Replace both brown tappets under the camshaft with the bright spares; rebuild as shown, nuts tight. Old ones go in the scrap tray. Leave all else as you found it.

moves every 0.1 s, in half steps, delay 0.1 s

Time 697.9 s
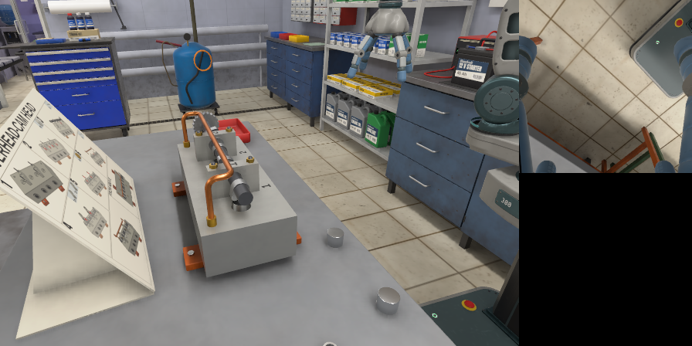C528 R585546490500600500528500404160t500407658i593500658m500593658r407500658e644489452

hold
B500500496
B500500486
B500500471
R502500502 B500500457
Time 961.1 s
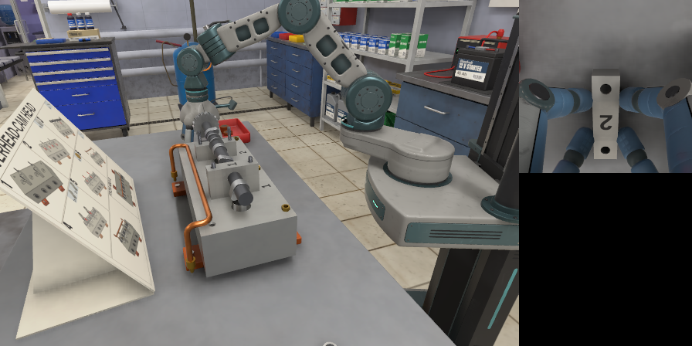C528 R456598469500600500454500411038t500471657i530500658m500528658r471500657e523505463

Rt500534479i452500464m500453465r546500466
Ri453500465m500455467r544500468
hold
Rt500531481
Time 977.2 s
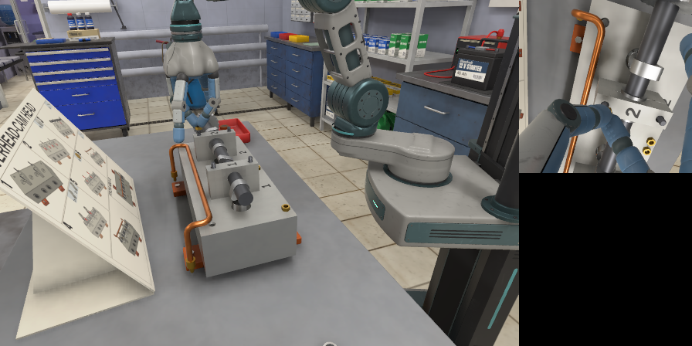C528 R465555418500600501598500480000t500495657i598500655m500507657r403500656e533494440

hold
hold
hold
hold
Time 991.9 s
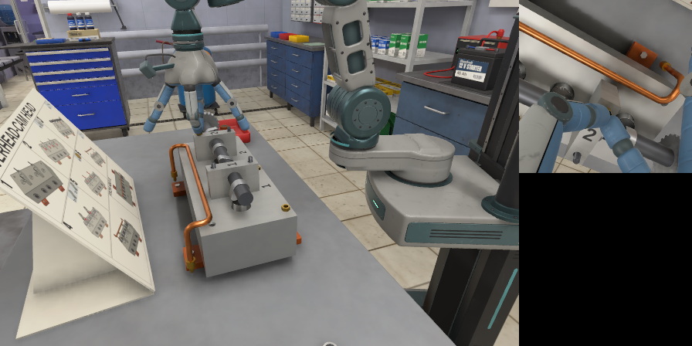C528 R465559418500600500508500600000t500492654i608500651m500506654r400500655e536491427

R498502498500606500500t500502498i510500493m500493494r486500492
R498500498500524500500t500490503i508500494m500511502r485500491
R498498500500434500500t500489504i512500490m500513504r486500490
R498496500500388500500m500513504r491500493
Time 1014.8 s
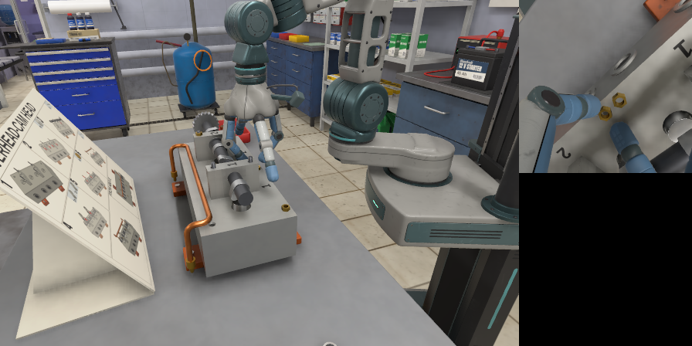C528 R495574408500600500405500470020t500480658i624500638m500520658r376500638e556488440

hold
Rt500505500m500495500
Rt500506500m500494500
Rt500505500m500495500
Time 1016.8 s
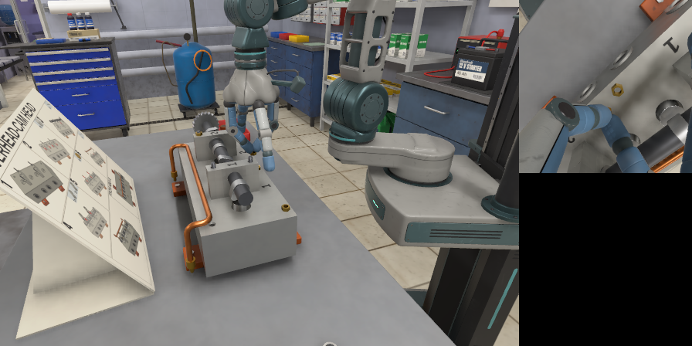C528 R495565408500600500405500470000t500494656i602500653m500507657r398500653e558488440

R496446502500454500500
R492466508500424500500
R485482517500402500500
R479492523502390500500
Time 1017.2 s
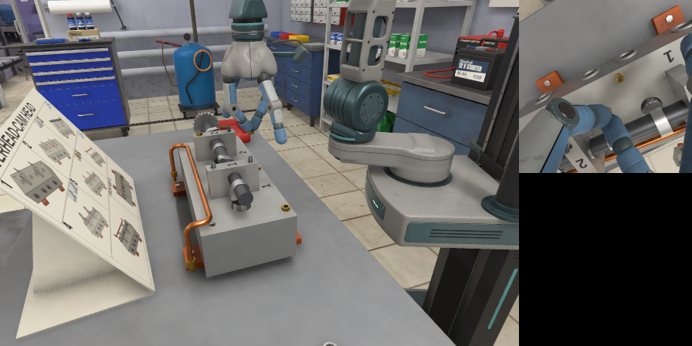C528 R494555409500600500424499435000t500494656i598500655m500507657r402500656e559489442

R477498525502386500500
R477500523500384500500
R477500525500382500500
R477500525500382500500
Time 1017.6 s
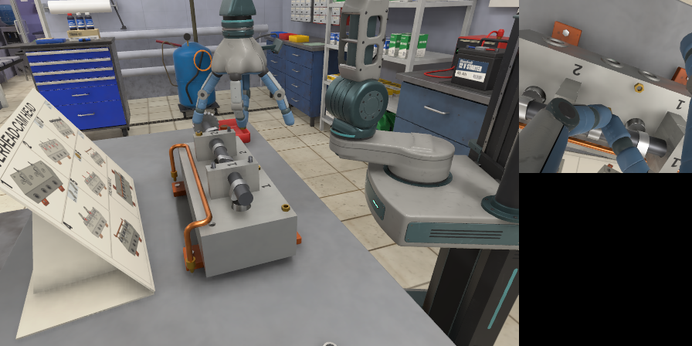C528 R489554415500600500498500400000t500494656i598500655m500507657r403500656e555488444

R477500525500384502500
R477500525500384502500
R477500525500384502500
R479504521502396502500
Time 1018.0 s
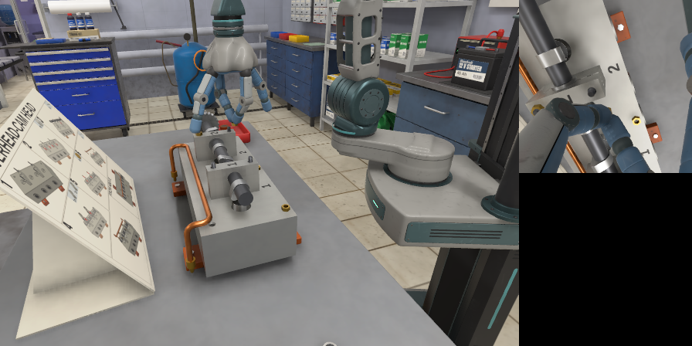C528 R484554420500600500575500434000t500494656i598500655m500507657r403500656e551489446

R483508517502418502500
R489508511500448500500
R494504506500478500500
hold
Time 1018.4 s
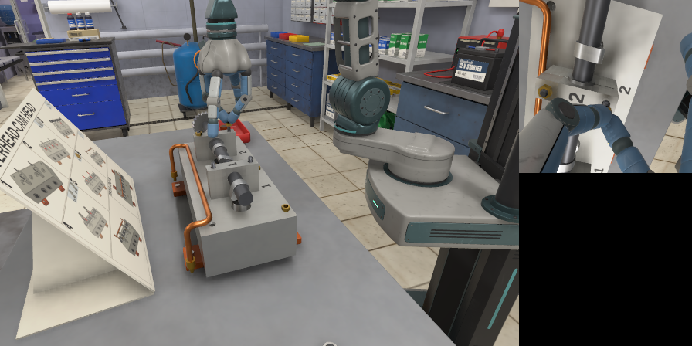C528 R481556423500600500598500479000t500494656i598500655m500507657r403500656e549489447

hold
hold
hold
R500502500
R500504500
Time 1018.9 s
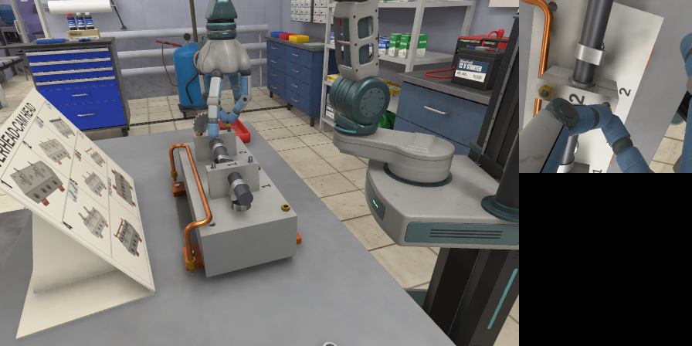C528 R481555423500600500598500480000t500494656i598500655m500507657r403500656e549489447

R500508500
R500510500
R500510500
R500510500
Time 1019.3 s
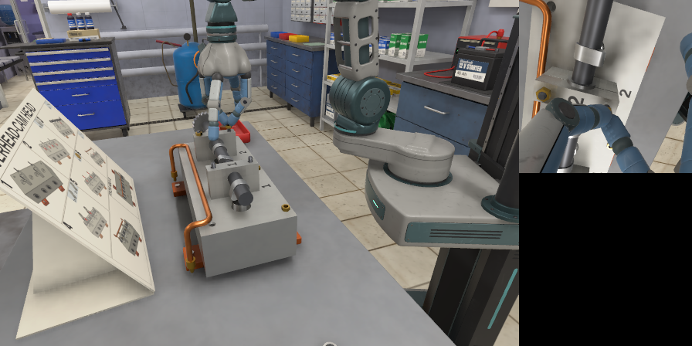C528 R481557423500600500598500480000t500494656i598500655m500507657r403500656e549490447

hold
R500500500
hold
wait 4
R500500498500550500500
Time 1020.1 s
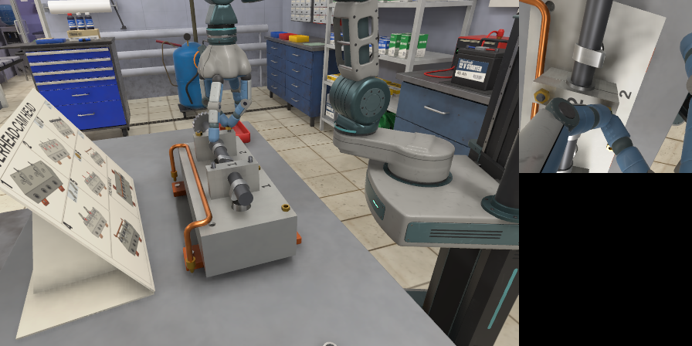C528 R481558424500600500598500480000t500494657i598500655m500507657r403500656e549490448

R500500500500600500500
R500500498500620500500
R500500498500622500500
R500500498500622500500
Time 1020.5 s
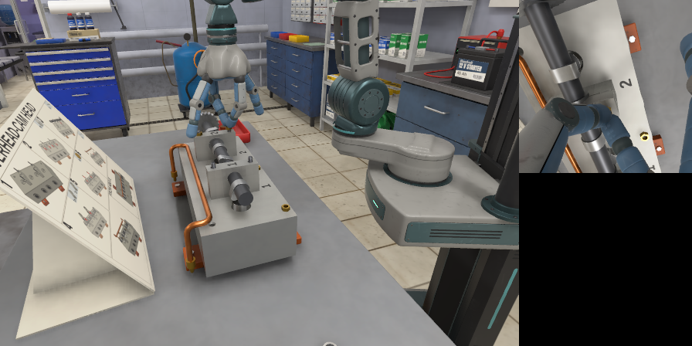C528 R481558424500600500563500422000t500494657i598500655m500507657r403500656e549489446

R500500498500622500500
R500500498500622500500
R500500498500620500500
R500500498500620500500
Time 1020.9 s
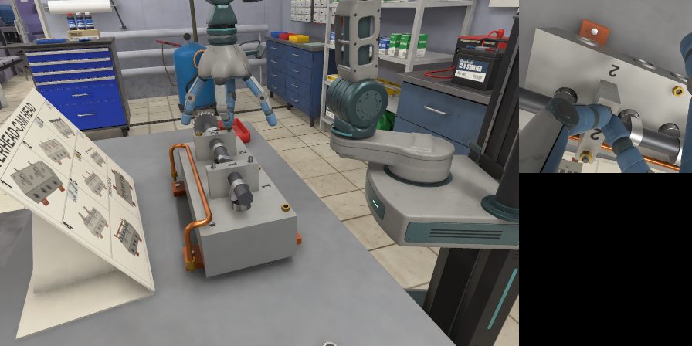C528 R481558424500600500478500402000t500494657i598500655m500507657r403500656e550489444

R500500498500622500500
R500500498500622500500
R498500498498622500500
R498500498498622500500
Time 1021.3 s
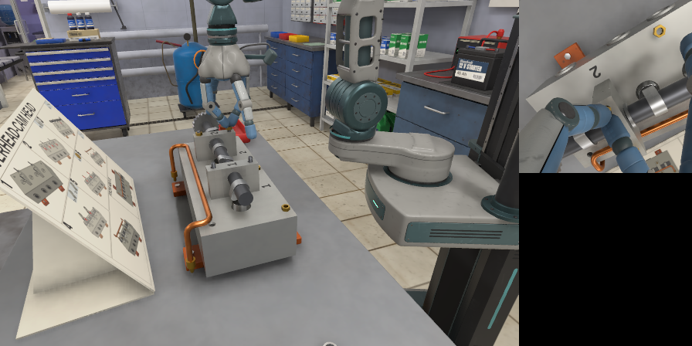C528 R481558424500600500410500456000t500494657i598500655m500507657r403500656e551489441

R498500498500622500500
R498500498500620500500e503500486
R498500500500620500500
R498500500500622502500
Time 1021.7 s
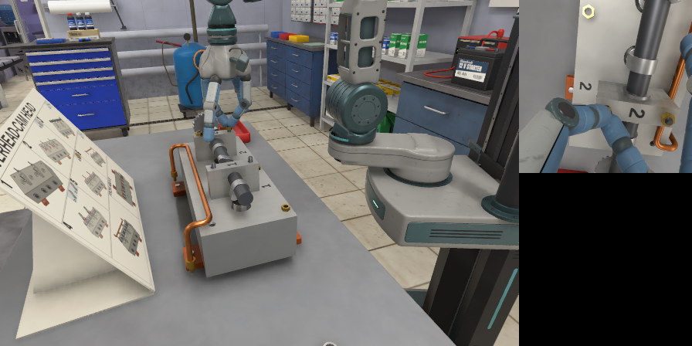C528 R481558423500600500409500542000t500494657i598500655m500507657r403500656e551488437

R498500500500622502500
R498500500498622500500
R498500500498622500500
R500500500500622500500
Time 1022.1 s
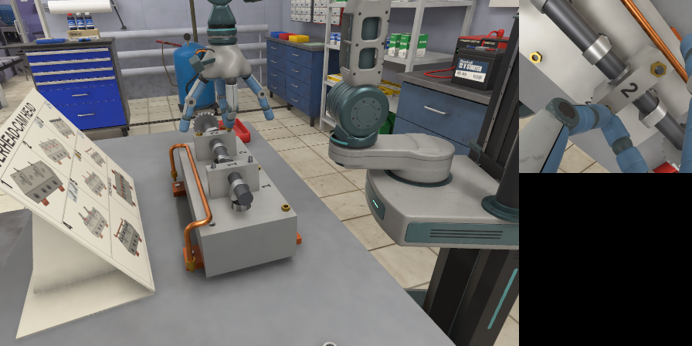C528 R481558423500600500476500597000t500494657i598500655m500507657r403500656e552488432

R500500500500622500500
R500500500500622500500t500522483i506500497m500466471r493500497
R500500500500604500500t500503495i515500492m500490491r482500490
R500500500500522500500t500488501i522500486m500510500r480500487
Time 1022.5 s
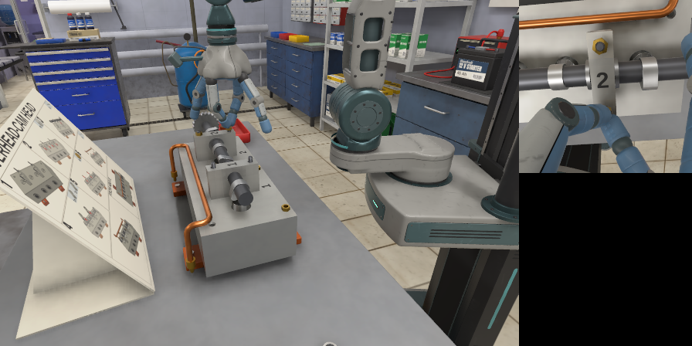C528 R481558423500600500560500580000t500494656i601500654m500507657r399500654e553488426

R500500500500432500500t500487502m500513501r484500489e499500522
R500500500500386502500i513500490r488500490
R500500502500378500500t500495501i507500494r492500493
R500500500500378500500
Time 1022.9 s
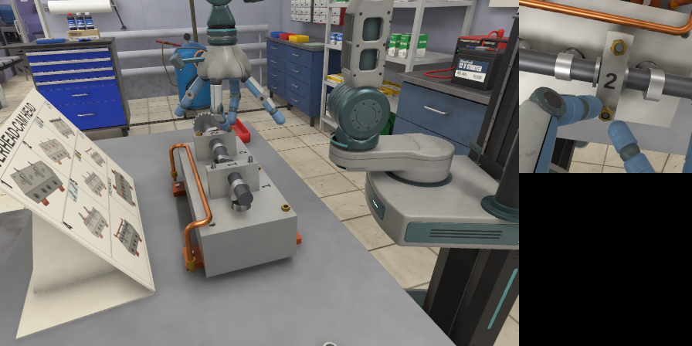C528 R481558423500600500518500598018t500481658i621500641m500518657r379500641e553488429

R500500500500378500500
R500500500500378500500
R500500500500378500500
R500500500500378500500
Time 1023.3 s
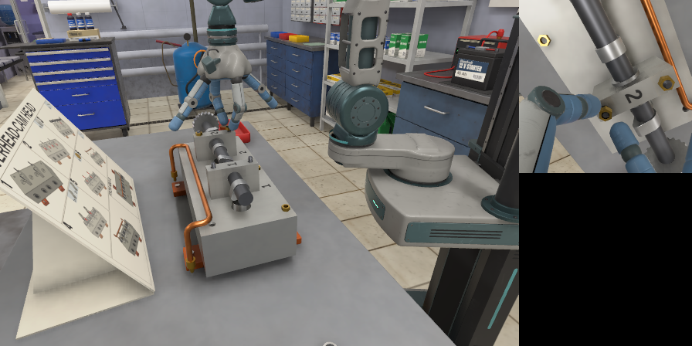C528 R481558423500600500434500575020t500480658i624500639m500520657r376500638e552488434

R500500502500380500500
R500500500500380500500
R500500500500378500500
R500500500500378500500
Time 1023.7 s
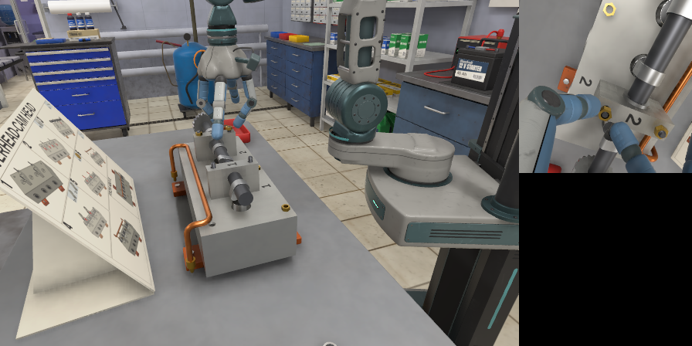C528 R481558423500600500400500496020t500480658i624500638m500520657r376500638e551489438

R500500500500380500500
R500500500500380500500
R500500500500378500500
R500500500500378500500
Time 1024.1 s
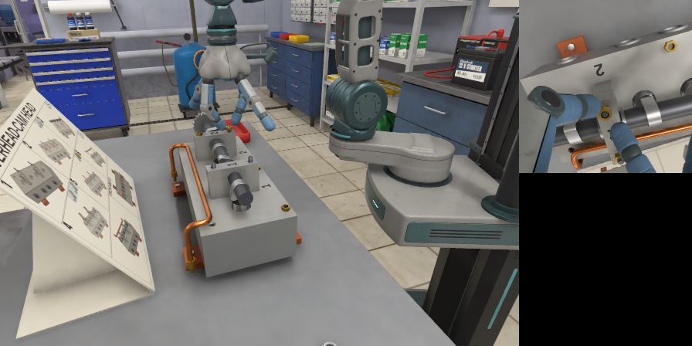C528 R481558423500600500441500419020t500480658i624500638m500520657r376500638e550489442

R500500500500378502500
R500500500500380502500
R500500500500380500500
R500506500502378500500
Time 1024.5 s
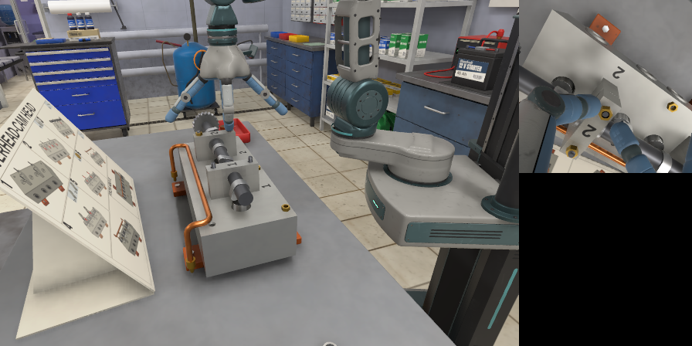C528 R481558424500600500526500403020t500480658i624500638m500520657r376500638e550489445

R500510500500378502500t500506500m500495500
R500506500500380502500
R500502500500388500500t500506500m500495500
R500500500500428500500t500506500m500495500
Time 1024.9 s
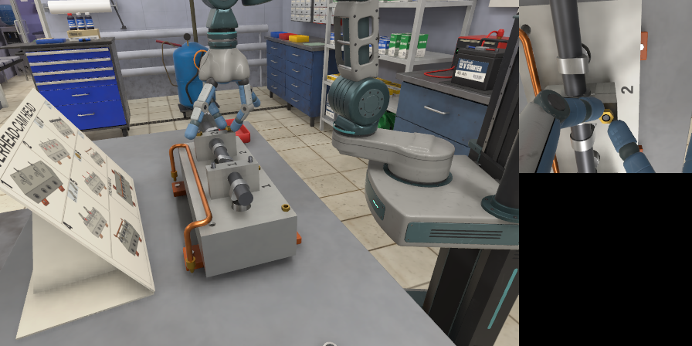C528 R481559423500600500591500459012t500485658i624500638m500516658r376500638e549489447

R500500500500472500500t500501500m500495500
Rt500507496m500490495r501500501
Rt500520487i497500502m500472481r503500503
Rt500530477i494500505m500458463r506500505
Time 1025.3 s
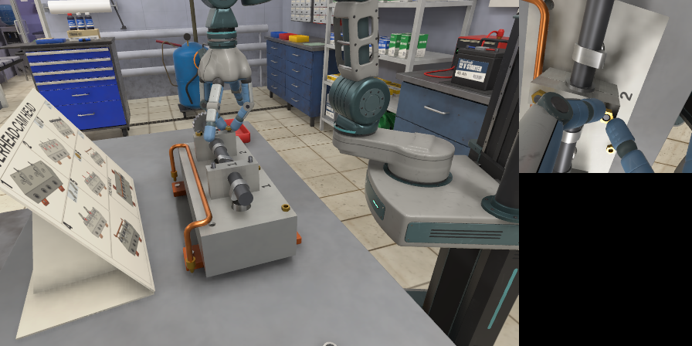C528 R481559423500600500598500480007t500487658i624500639m500514658r376500638e549489447

R500502500500528500500t500529478i493500506m500458462r507500506
R500508500500576500500t500525481i493500505m500464467r507500505
R500508500500610500500i493500505m500463466r507500505
R500508500500622498500t500526480i493500505m500462465r507500505
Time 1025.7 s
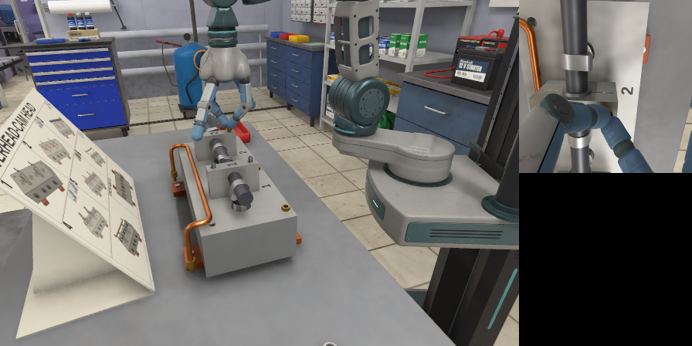C528 R481559423499600500585500448000t500493654i616500645m500507654r384500644e549489447

R500508500500624498500i493500505r507500505e500500496
R500508500500624498500i493500505r507500505
R500508500500624500500i493500504r507500504
R500510500500624498500i493500504r507500504
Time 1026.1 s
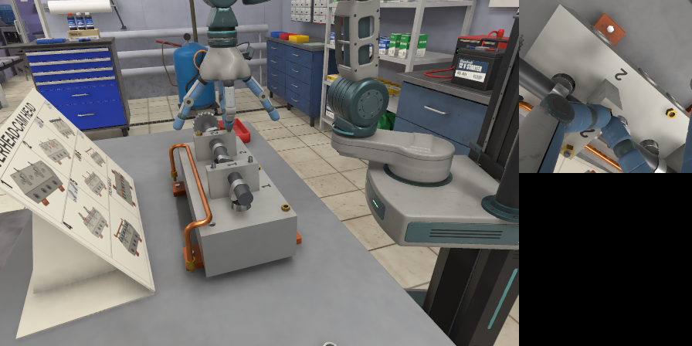C528 R481559424499600500513500401000t500493654i608500651m500507654r392500650e549489445

R500508498500624498500i494500503r508500504
R500508498500622498500i494500503
R500508498500622500500i495500502r506500503
R500508498500624500500
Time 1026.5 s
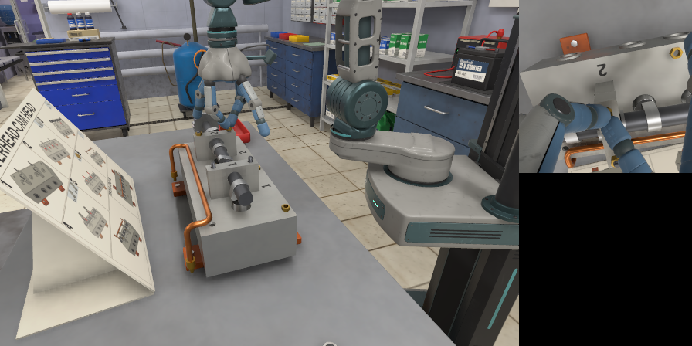C528 R481559424500600500431500428000t500493654i600500654m500507654r400500654e550489443

R500508498498624500500
R500508498498624498500
R500508498500622498500
R498508498500622498500
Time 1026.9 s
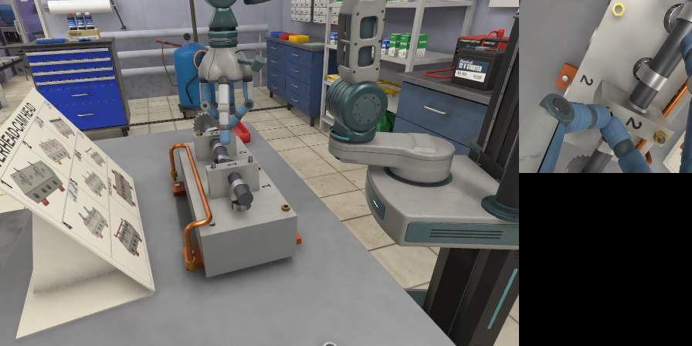C528 R481559424500600500400500510000t500493654i598500655m500507654r403500656e551489439

R498508498500624500500
R498508498500624500500
R498508498500624500500e503500484
R498508498500624500500
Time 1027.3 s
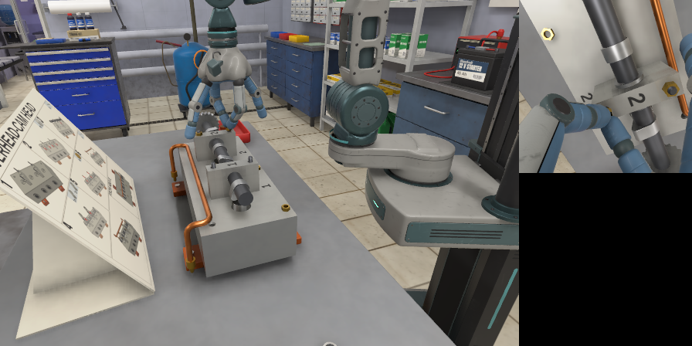C528 R481559424500600500445500584000t500493654i598500655m500507654r403500656e552488434

R498508498498624500500
R498508500500624500500
R498508500500622500500t500523482i502500499m500465469r497500499
R498504500500622500500t500510493i512500494m500481486r488500494
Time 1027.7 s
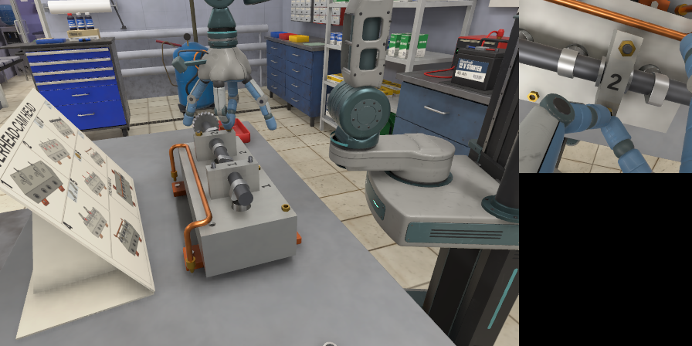C528 R481559423500600500531500595000t500493654i598500655m500507654r403500656e552488430

R498502500t500494501i517500490m500503500r478500487
R498500500500476502500t500488503i520500487m500512503r481500487
R498498500500406502500t500488504i516500488r484500487
R500500500500380500500m500511504r492500493
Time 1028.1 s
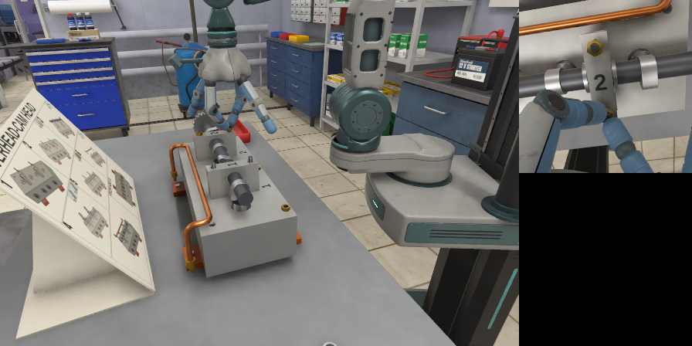C528 R481559423500600500558500581002t500488655i613500647m500509654r385500646e553489427

R500500500500378500500i506500495r495500496
R500500500500378500500m500502501e498500532
R500500502500378500500
R500500502500378500500
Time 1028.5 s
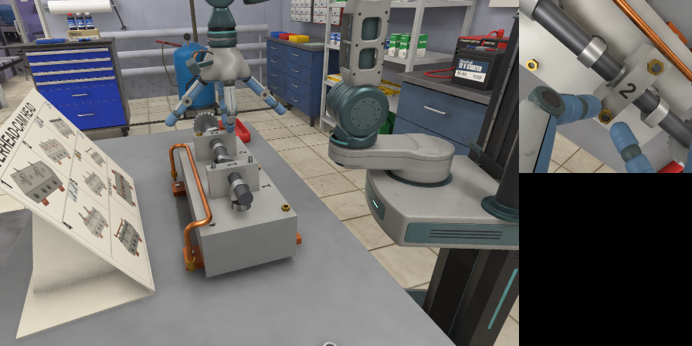C528 R481559423500600500463500593020t500481658i624500638m500520658r376500638e552488432

R500500500500378500500
R500500500500378500500
R500500500500380500500
R500500500500380500500
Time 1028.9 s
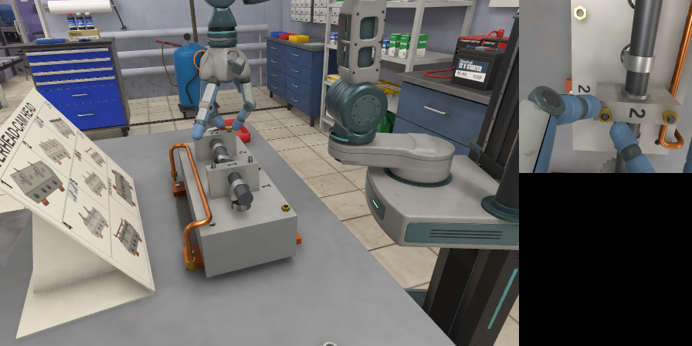C528 R481559423500600500408500539020t500481658i624500638m500520658r376500638e551489437

R500500500500378500500
R500500500500378500500
R500500500500380500500
R500500500500380500500
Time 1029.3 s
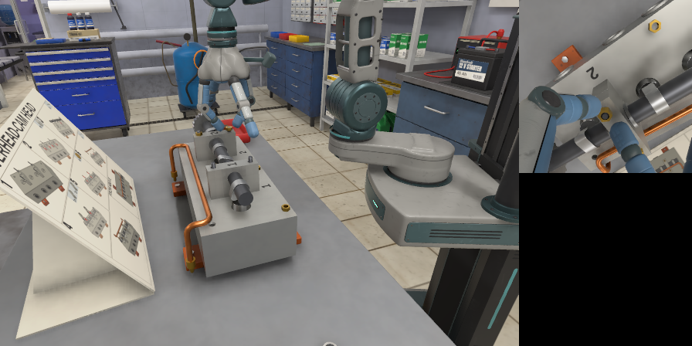C528 R481559423500600500418500443020t500481658i624500638m500520658r376500638e551489441

R500500500500378500500
R500500500500378502500
R500500500500378502500
R500500500502380500500
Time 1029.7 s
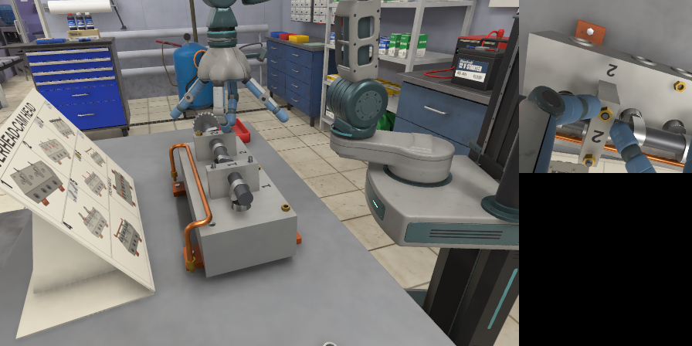C528 R481559423500600499493499400020t500481658i624500638m500520658r376500638e550489444

R500502500502380500500
R500504500500378500500
R500504500500378500500t500505500m500495500
R500502500500380502500
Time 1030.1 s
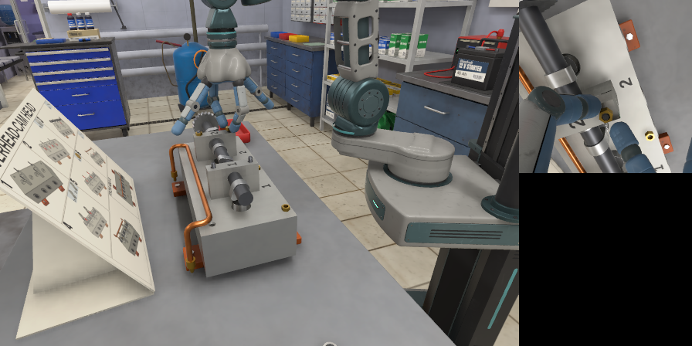C528 R481560423500600500573500432020t500481658i624500638m500520658r376500638e549489446

R500500500500406502500t500505500m500494500
R502498500500452500500t500506500m500494500
R500500500m500497500
Rt500507496i499500501m500490494
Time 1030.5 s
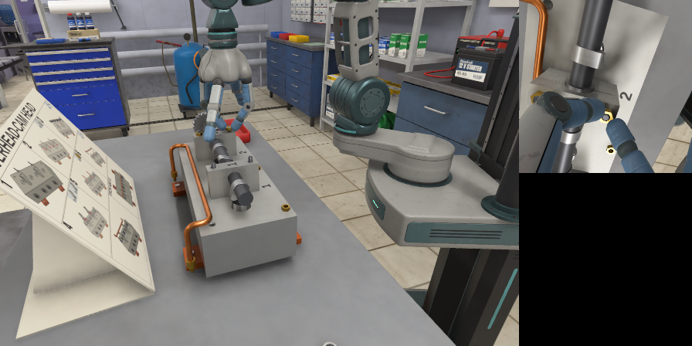C528 R481559423500600500598500480009t500486659i624500638m500514659r376500638e549490447

Rt500519487i496500503m500471480r503500503
R500502500500510500500t500529478i493500506m500457463r506500506
R500504500500550500500t500524482i493500506m500463468r507500506
R500508500500594500500t500522483i493500505m500465470r508500506
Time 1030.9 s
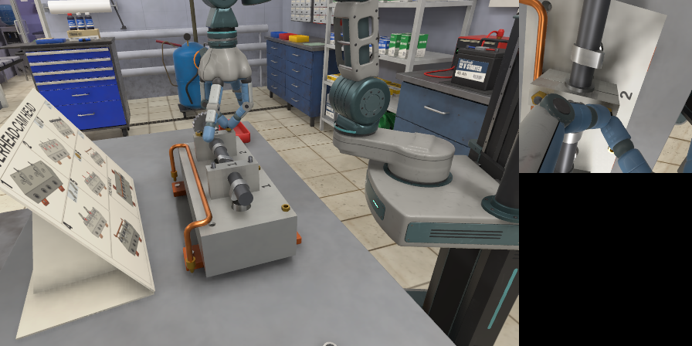C528 R481559423500600500596500474000t500493654i620500642m500507654r380500642e549490447

R500508500500618500500t500523483i493500505m500465469r507500506
R500508500500624500500t500524482i493500505m500464468r507500505
R500508500500624498500t500524481i493500505m500463466r507500505
R500508500500624498500t500504498i509500493m500491495r491500493e498500496
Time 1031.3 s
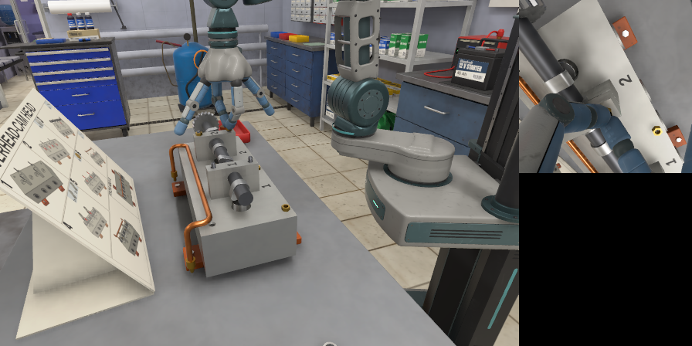C528 R481559423499600500545500411000t500493654i611500648m500507654r388500648e550489446

R500508500500624498500t500515490i506500495m500475481r494500495e500498496
R500508500500624500500t500525480i499500500m500462464r498500499
R500508500500624500500i493500505r505500504
R500508500498622500500i493500505r507500505
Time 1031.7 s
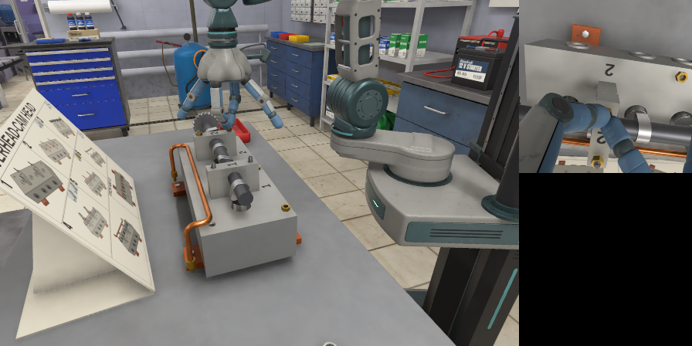C528 R481559424499600500458500409000t500493654i614500646m500507654r384500645e550489444

R500508500498622498500i493500504
R500508498498624498500i493500504
R500508498500624498500i493500504r505500503
R500508498500622500500i494500503r506500504
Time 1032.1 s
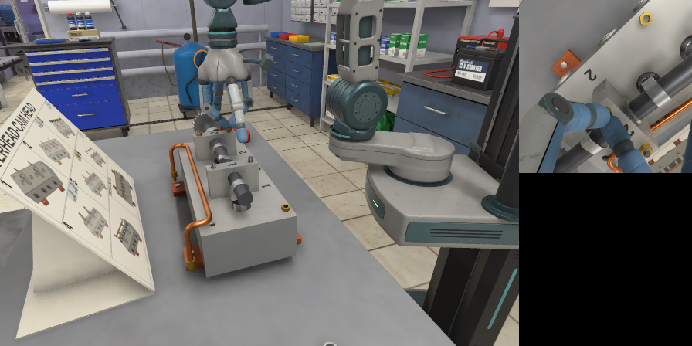C528 R481559424500600500406500466000t500492654i606500651m500507654r390500650e551488441

R500508498500622500500i494500503r506500504
R500508498498624500500i495500503
R500508498498624498500r501500500
R500508498500622498500r499500499
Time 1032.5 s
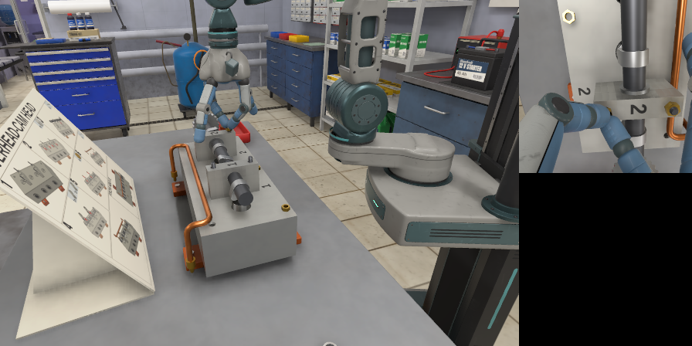C528 R481559424499600500421500561000t500493654i599500655m500507654r397500654e552488437

R500508498500622500500
R498508498500624500500r503500501
R498508498498624500500
R498508498500624500500t500525481m500463465e501500480
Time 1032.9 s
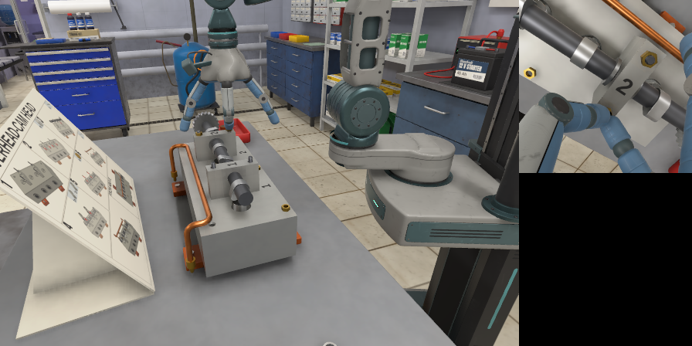C528 R481559424500600500498500600000t500493654i598500656m500507654r397500653e552488431

R498504498500624500500t500517488i507500496m500472477r495500497e503500482
R498502498500606500500t500501498i515500491m500493495r486500491
R498498500500524500500t500489503i519500488m500510503r485500491
R498496500500434502500t500487504i518500487m500514504r482500487
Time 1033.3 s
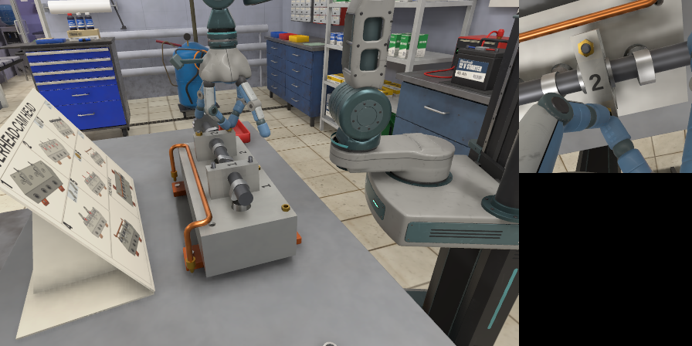C528 R481559423501600500568500573000t500492654i607500651m500507654r391500649e552488427

R498498500500388502500i514500489m500516504
R500500500500378500500t500496501i508500494m500508502
R500500500500378500500i504500497m500502500r497500497
R500500500500378500500i502500499m500499500
